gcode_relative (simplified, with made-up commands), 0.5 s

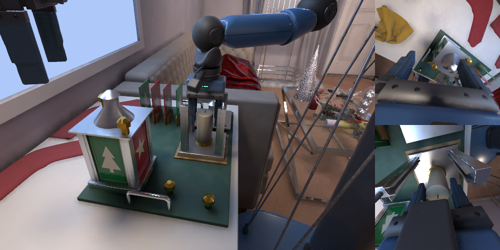R 361 -117 884, 0 0 -100, -97 26 0, 55. L 630 73 1097, 3 -2 -100, 18 -98 3, 94. Base. Camera 439 402 1179, -5 -86 -51, -100 6 0

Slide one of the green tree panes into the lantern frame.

T1 G91 G1 X-0.4 Y-0.2 Z18.8 A0.0 B0.0 C0.0 S58.2
